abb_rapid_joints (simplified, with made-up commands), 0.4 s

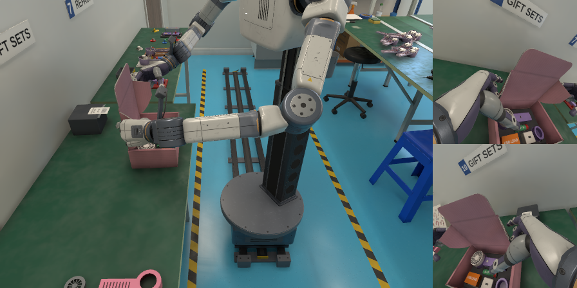R joints 0 51 -37 123 -16 -37 130, 494 -163 175, 47 72 -51, 85 -53 4, 72, tips 16 -12 123, 15 106 123, 7 44 74, -10 40 66, -21 39 59. L joints 42 31 -51 71 112 -45 -5, 602 49 174, -31 -80 -51, -92 38 -3, 72, tips 15 13 123, 15 -106 124, 6 -43 74, -10 -40 66, -22 -39 59. Torso joints 811. Camera 780 826 671, -41 -69 -60, -86 51 0
T_ROB_R: MoveAbsJ [-0.2,51.0,-36.5,123.1,-15.7,-36.6,129.8], v10, fine, tool0;
T_ROB_R: g_MoveTo 72.2;
T_ROB_R: Set_thumb [15.6,-12.3,123.0];
T_ROB_R: Set_index [15.5,106.1,123.2];
T_ROB_R: Set_middle [6.6,43.6,73.9];
T_ROB_R: Set_ring [-9.7,40.3,65.9];
T_ROB_R: Set_little [-21.5,38.8,59.5];
T_ROB_L: MoveAbsJ [42.2,30.9,-51.0,71.1,112.1,-45.0,-4.6], v10, fine, tool0;
T_ROB_L: g_MoveTo 72.2;
T_ROB_L: Set_thumb [15.0,12.7,122.9];
T_ROB_L: Set_index [15.2,-105.7,123.7];
T_ROB_L: Set_middle [5.7,-43.3,73.9];
T_ROB_L: Set_ring [-10.1,-40.4,66.0];
T_ROB_L: Set_little [-21.5,-39.4,59.4];
Set_torso [811.3];

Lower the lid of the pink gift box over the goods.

T_ROB_R: MoveAbsJ [-1.6,43.0,-36.5,121.7,-25.0,-38.2,130.7], v80, fine, tool0;
T_ROB_R: g_MoveTo 72.5;
T_ROB_R: Set_thumb [15.5,-12.3,123.3];
T_ROB_R: Set_index [15.3,106.5,124.1];
T_ROB_R: Set_middle [5.6,43.6,74.8];
T_ROB_R: Set_ring [-9.8,39.8,66.3];
T_ROB_R: Set_little [-21.3,38.8,59.6];
T_ROB_L: MoveAbsJ [37.8,31.6,-50.8,76.9,113.7,-37.5,-5.2], v80, fine, tool0;
T_ROB_L: g_MoveTo 72.3;
T_ROB_L: Set_thumb [15.0,12.7,123.0];
T_ROB_L: Set_index [15.3,-105.6,123.7];
T_ROB_L: Set_middle [6.8,-43.3,74.9];
T_ROB_L: Set_ring [-10.1,-40.4,66.2];
T_ROB_L: Set_little [-21.2,-39.5,58.7];
Set_torso [809.9];
